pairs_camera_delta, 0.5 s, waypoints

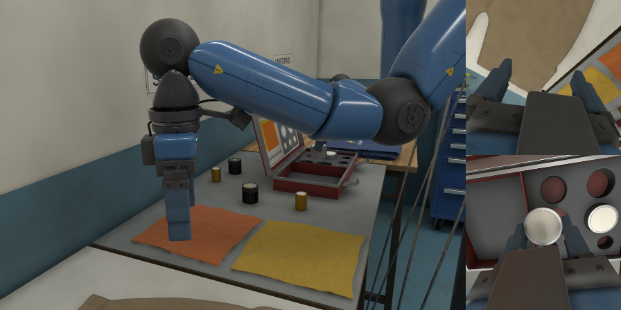R 315 -36 1316, -22 90 37, 40 -27 88, 57. L -71 83 518, 3 96 28, -6 -28 96, 94. Base. Camera 457, -3 -96 -28

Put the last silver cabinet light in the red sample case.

R: position x=+26 y=+16 z=+21 rotation rx=+2.2 ry=-1.1 rz=+3.6 grip=-6 | L: position x=-1 y=+0 z=+0
